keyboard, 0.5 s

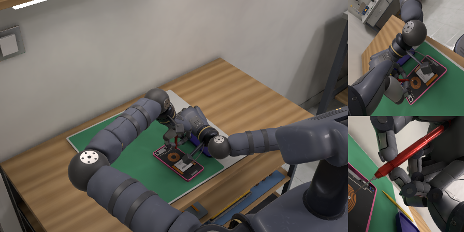R 45 961 1072, -26 64 73, -52 -72 45, 0, tips 35 65 102, 21 42 64, 5 40 64, -10 38 59, -22 38 55. L 25 945 928, -19 98 -6, -82 -19 -54, 0, tips 18 -36 107, 19 -57 108, 6 -45 63, -11 -43 56, -22 -42 51. Base. Camera 1796, 2 66 75, 100 -2 0

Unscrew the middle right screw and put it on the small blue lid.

L> d2 f3 w1 e29
